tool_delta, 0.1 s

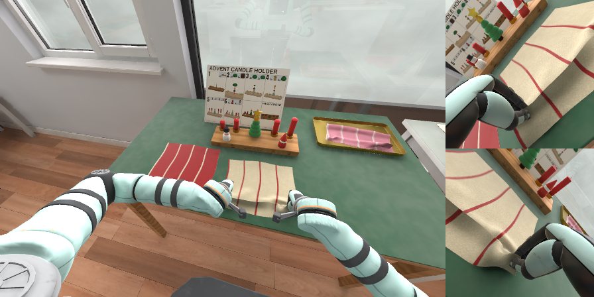R 205 555 240, -1 100 0, 25 0 97, 0, tips 12 37 102, 14 48 105, 3 47 104. L -3 555 285, 0 100 1, -25 1 -97, 0, tips 12 -36 103, 15 -48 105, 4 -46 104. Base. Head 15 38. Camera 587, -3 72 69, 100 4 0

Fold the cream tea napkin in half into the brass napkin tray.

R499502487500500500500t503520490i502484493m501494497 L498497487500500500500t504480490i501516493m499504498 B500500500 E501500
